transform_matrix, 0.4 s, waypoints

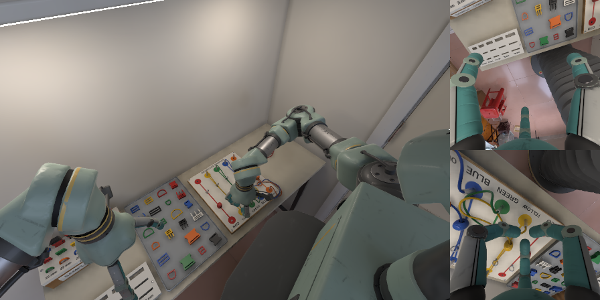R 347 -186 817, 0 0 -100, 15 99 0, 17, tips 0 -17 132, 14 8 132, -14 8 132. L 405 172 1070, 0 0 -100, 0 -100 0, 142, tips 0 82 147, 71 -41 147, -71 -41 147. Base. Camera 159 149 1537, 43 -54 -73, -78 -62 -1
right matrix: -0.988 0.152 0.001 0.347 0.152 0.988 -0.001 -0.186 -0.001 -0.001 -1.000 0.817; gripper: 0.017; thumb: 0.000 -0.017 0.132; index: 0.014 0.008 0.132; middle: -0.014 0.008 0.132
left matrix: 1.000 0.000 -0.002 0.405 0.000 -1.000 0.001 0.172 -0.002 -0.001 -1.000 1.070; gripper: 0.142; thumb: 0.000 0.082 0.147; index: 0.071 -0.041 0.147; middle: -0.071 -0.041 0.147
base: 0.000 0.000 0.000

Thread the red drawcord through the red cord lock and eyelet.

right matrix: -0.998 -0.060 0.001 0.357 -0.060 0.998 0.000 -0.254 -0.001 0.000 -1.000 0.842; middle: -0.015 0.009 0.132
left matrix: 1.000 0.000 -0.003 0.405 0.000 -1.000 0.001 0.172 -0.003 -0.001 -1.000 1.070
